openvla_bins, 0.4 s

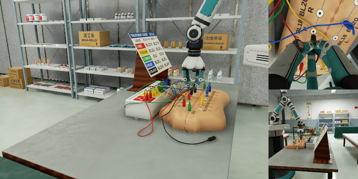R 281 -14 1057, 1 96 27, 47 23 -85, 1, tips 0 -5 145, 7 2 146, 1 10 147, -10 5 151, -8 -4 147. Base. Camera 395, -1 -96 -27

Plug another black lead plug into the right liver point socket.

128 130 130 128 128 128 41 128 128 128 128 128 128 128 128 128 128 128 128 128 128 128 128 128 128
